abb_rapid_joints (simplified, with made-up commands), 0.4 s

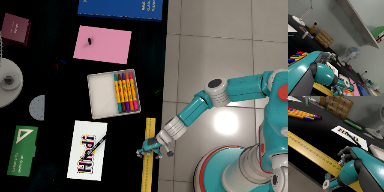R joints 60 8 -58 73 32 -54 64, 458 63 775, 0 50 -87, 100 0 0, 30, tips 10 4 72, 10 59 73, 4 29 49, -6 27 44, -14 26 40. L joints 15 29 41 125 86 -64 74, 345 236 1006, 42 -89 17, -91 -41 11, 63, tips 10 8 81, 14 -69 82, 3 -70 83, -8 -70 80, -19 -69 68. Torso joints 253. Camera 483 373 2136, 1 -37 -93, -100 -7 2
T_ROB_R: MoveAbsJ [60.1,8.4,-58.3,72.9,31.7,-54.1,64.4], v10, fine, tool0;
T_ROB_R: g_MoveTo 30.3;
T_ROB_R: Set_thumb [10.2,3.5,72.1];
T_ROB_R: Set_index [9.7,58.7,72.9];
T_ROB_R: Set_middle [3.9,28.8,49.2];
T_ROB_R: Set_ring [-6.3,26.6,44.0];
T_ROB_R: Set_little [-14.3,26.1,39.6];
T_ROB_L: MoveAbsJ [14.5,28.6,40.9,125.4,85.9,-64.4,73.7], v10, fine, tool0;
T_ROB_L: g_MoveTo 63.4;
T_ROB_L: Set_thumb [9.9,7.6,81.4];
T_ROB_L: Set_index [13.9,-69.4,82.1];
T_ROB_L: Set_middle [2.6,-69.7,82.7];
T_ROB_L: Set_ring [-8.3,-70.2,80.2];
T_ROB_L: Set_little [-18.6,-68.6,67.6];
Set_torso [253.4];

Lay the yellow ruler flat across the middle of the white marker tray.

T_ROB_R: MoveAbsJ [58.2,17.1,-55.9,80.4,36.2,-55.0,61.1], v150, fine, tool0;
T_ROB_R: g_MoveTo 30.5;
T_ROB_R: Set_thumb [9.4,3.3,71.9];
T_ROB_R: Set_index [9.5,59.1,72.9];
T_ROB_R: Set_middle [3.9,29.3,48.9];
T_ROB_R: Set_ring [-6.3,27.2,43.7];
T_ROB_R: Set_little [-13.3,26.1,39.1];
